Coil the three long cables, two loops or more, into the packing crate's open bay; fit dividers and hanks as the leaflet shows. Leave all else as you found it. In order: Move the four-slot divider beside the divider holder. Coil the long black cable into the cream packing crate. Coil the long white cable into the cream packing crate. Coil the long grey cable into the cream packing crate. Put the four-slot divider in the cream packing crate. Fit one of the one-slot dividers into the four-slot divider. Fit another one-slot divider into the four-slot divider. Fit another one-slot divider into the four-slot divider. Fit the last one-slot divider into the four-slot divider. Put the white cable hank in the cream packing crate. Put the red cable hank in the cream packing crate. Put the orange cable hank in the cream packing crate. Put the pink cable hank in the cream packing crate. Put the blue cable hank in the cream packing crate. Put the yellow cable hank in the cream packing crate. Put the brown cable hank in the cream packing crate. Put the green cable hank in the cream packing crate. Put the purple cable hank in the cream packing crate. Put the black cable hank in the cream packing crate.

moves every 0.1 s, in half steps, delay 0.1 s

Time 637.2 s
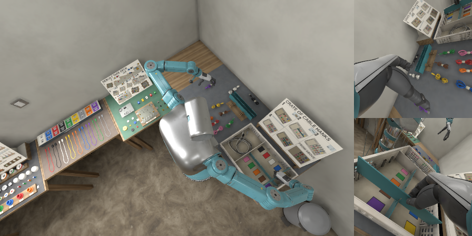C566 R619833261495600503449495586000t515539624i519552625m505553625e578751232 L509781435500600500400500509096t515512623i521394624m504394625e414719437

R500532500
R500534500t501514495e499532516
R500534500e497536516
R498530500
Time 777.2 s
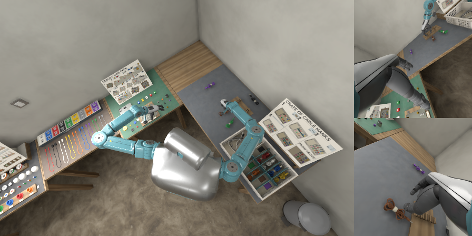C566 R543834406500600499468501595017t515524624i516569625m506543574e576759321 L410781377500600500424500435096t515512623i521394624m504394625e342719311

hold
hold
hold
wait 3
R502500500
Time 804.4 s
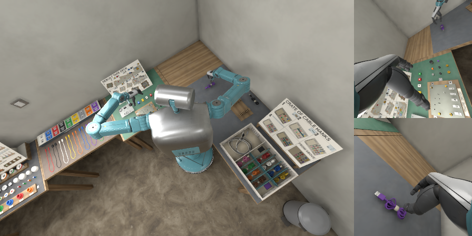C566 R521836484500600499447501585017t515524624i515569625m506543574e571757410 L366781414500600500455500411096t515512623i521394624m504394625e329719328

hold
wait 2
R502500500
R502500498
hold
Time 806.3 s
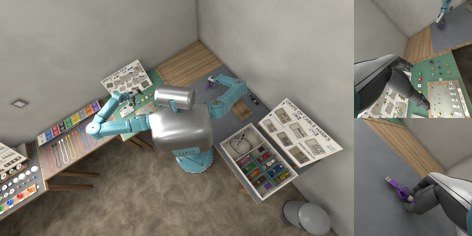C566 R523854481500600500447500585017t515524624i515569625m506543574e567764411 L366781414500600500455500411096t515512623i521394624m504394625e329719328

Rt500504500i500495500
hold
Rt500504500i500495500
Rt500503500i500495500
Rt499503500i500495500
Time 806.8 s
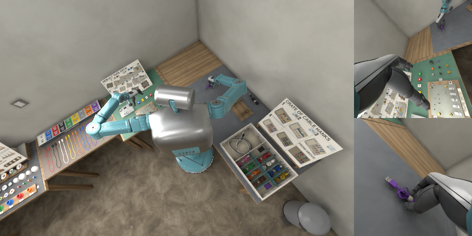C566 R523854481500600500447500585011t516528624i515565625m506543574e567764411 L366781414500600500455500411096t515512623i521394624m504394625e329719328

Rt499503500i500495500
Rt500504500i501495500
Rt500504500i501494500
Rt500502500i500499500
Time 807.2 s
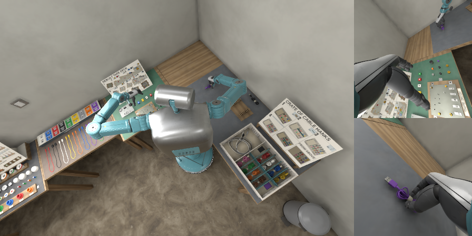C566 R523854481500600500447500585005t515531624i516559626m506543574e567764411 L366781414500600500455500411096t515512623i521394624m504394625e329719328

Rt500503499i500495498
Rt501507498i501492497m500500497
Rt501508497i502491496
Rt501505498i501495498m500500497
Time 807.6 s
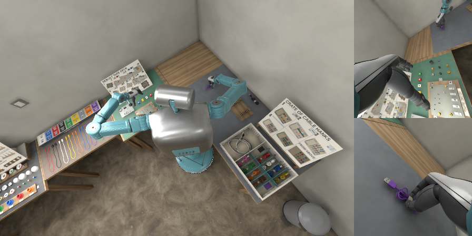C566 R523854481500600500447500585003t515532624i516557625m506544573e567764411 L366781414500600500455500411096t515512623i521394624m504394625e329719328

Rt500504499i500497499m500500497
Rm500500497
Rt501504499m500500497
R500496500
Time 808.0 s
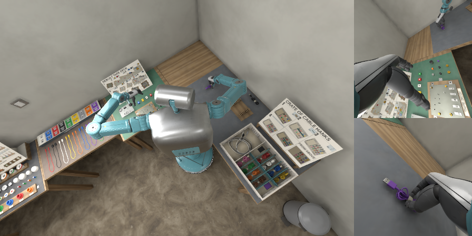C566 R523854481500600500447500585004t515532624i516557625m506544569e567764411 L366781414500600500455500411096t515512623i521394624m504394625e329719328

R498476500
R498452500
R500428500
R498414496
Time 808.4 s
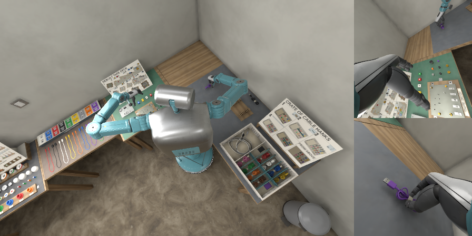C566 R522850481500600500447500585003t515532624i516558625m507544568e569762410 L366781414500600500455500411096t515512623i521394624m504394625e329719328

R491408491i501495499m500500499
R484408479t501505499i501494498
R475414466t501507499i501493498m500501498e529458482
R467422454t501508498i501493497m500500497
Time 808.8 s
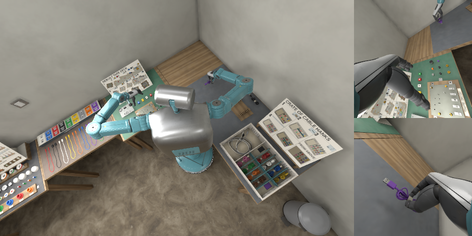C566 R521830479500600500447500585003t515532624i516557625m507544567e576754406 L366781414500600500455500411096t515512623i521394624m504394625e329719328

R462432445t501509497i501492497m500500497
R460440443t501510497i502491497m500500498
R464452450m500501498
R473464462
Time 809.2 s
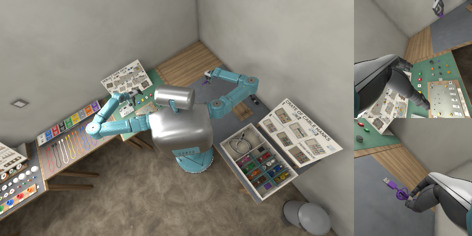C566 R514816469500600501447500585003t515533624i516557625m507544564e581748402 L366781414500600500455500411096t515512623i521394624m504394625e329719328

R484480479i501491497
Rt501507498i500492497
Rt501504499i500496499
Rt500503499i500497499m500499502
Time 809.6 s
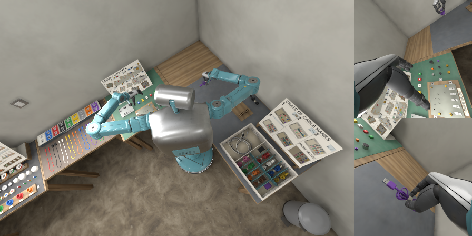C566 R510810463500600500447500585003t515533624i516557625m507545563e582747401 L366781414500600500455500411096t515512623i521394624m504394625e329719328

Rt501503499m500499503 B500500499
B500499494
Rm500500502 B500498485
B499496473
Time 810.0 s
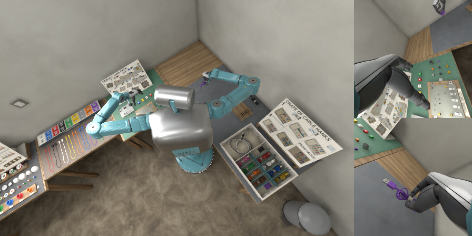C566 R510810462500600500447500585004t515532624i516557625m507544565e582747401 L367781415500600500454500411096t515512623i521394624m504394625e329719329

B499494462
B500493452
B500492444
B499490436
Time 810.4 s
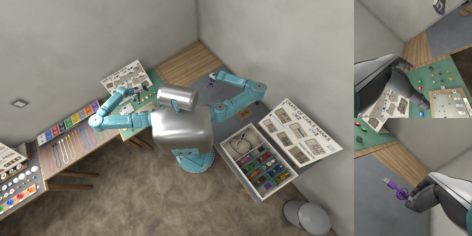C566 R523810457500600500455500589004t515532624i516557625m507544566e590747387 L376781423500600500446500416096t515512623i521394624m504394625e331719343

B499489431
B499489427
B499489424
R498500500 B499489423
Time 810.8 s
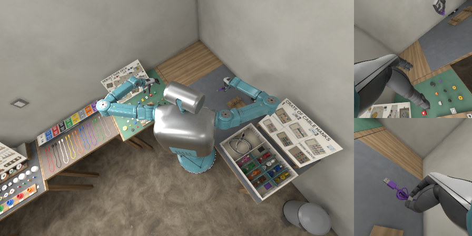C566 R554810440500600500477500597004t515532624i516557625m507544566e602747359 L403781441500600500428500430096t515512623i521394624m504394625e339719371

B499489424
B499489426
B499490430
B499491436
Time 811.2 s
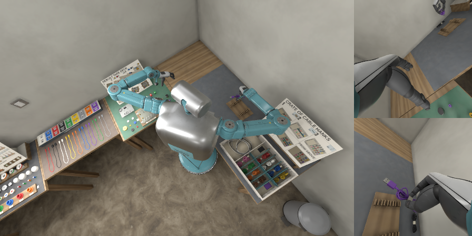C566 R580810416500600500500500600004t515532624i516557625m507544566e608747326 L433781452500600500414500449096t515512623i521394624m504394625e355719398

B499492444
B500493452
B500494462
B500496472
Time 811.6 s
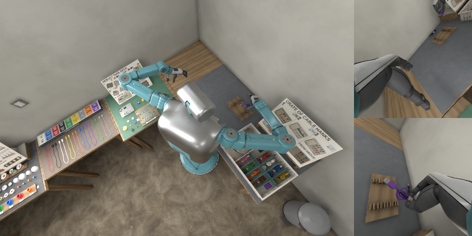C566 R594810396500600500516500599004t515532624i516557625m507544566e608747300 L455781455500600500407500463096t515512623i521394624m504394625e371719416

B500498483
hold
hold
hold
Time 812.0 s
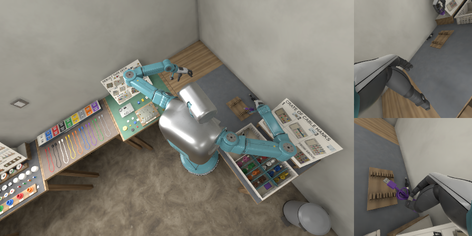C566 R600810386500600500523500597004t515532624i516557625m507544566e606747292 L465781456500600500404500470096t515512623i521394624m504394625e377719422

hold
R500500496498502500500
R498500474492512501500
R498498444484524501500
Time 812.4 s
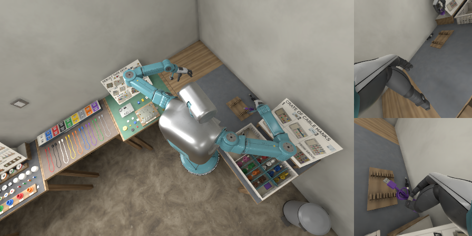C566 R600810387500600500523500597004t515532624i516557625m507544566e606747293 L465781456500600500405500470096t515512623i521394624m504394625e377719421

R496498414474538502500
R496500392468548502500t500504499i501495499m500500501
R497502382464552503500t500506499i501494498m499500500
R499502376462554503500t500507499i501493498m500500499
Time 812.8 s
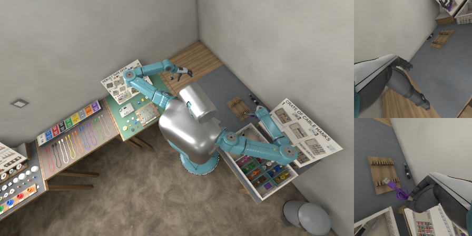C566 R599810369497599484547516587004t515532624i516557625m507544566e605745285 L465781456500600500405500470096t515512623i521394624m504394625e377719422

R501504374460556503500t500508498i501493497m500500498
R501506374460556505500t501509497i501492497m500500497
R503506373460556505500t501510497i501491497m500501498
R505506371460556503500m500501498
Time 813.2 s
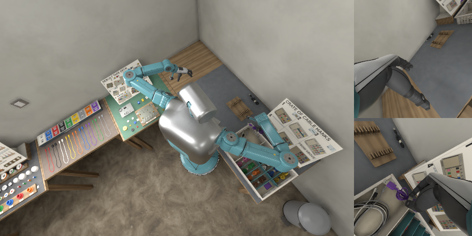C566 R599810345485592464573535559003t515533624i516557625m507544565e602742276 L465781456500600500405500470096t515512623i521394624m504394625e377719422

R505508371464556497500
R505508371467556488500
R503508371471556482500
R503508371472554480500
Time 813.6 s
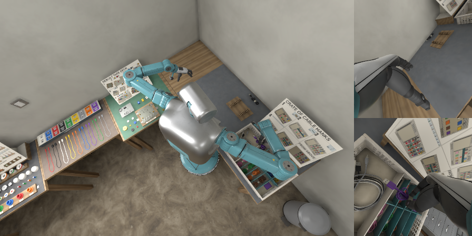C566 R599811318468581451589544515003t515533624i516557625m507545563e597739266 L465781456500600500405500470096t515512623i521394624m504394625e377719422

R505510373472554478500
R507510373472554476500e465484456 Le500500500
R509510375474554476500
R509512375474554476500
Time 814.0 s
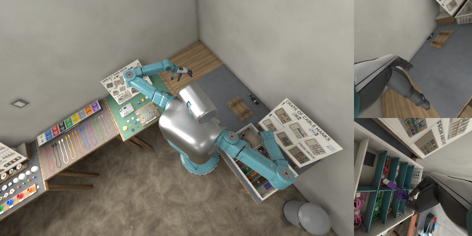C566 R600813287459577450590525465003t515533624i516557625m507545563e589735256 L465781456500600500405500470096t515512623i521394624m504394625e377719422

R509512373474554476500
R509512375474552476500
R509518381474550476500
R508530393476548478500
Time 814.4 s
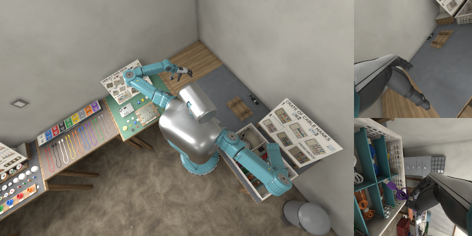C566 R602815264454576454574504433003t515533624i516557625m507545563e583731250 L465781456500600500405500470096t515512623i521394624m504394625e377719422

R507554425485530485500
R505576462494512494500
R503584488
R500580498
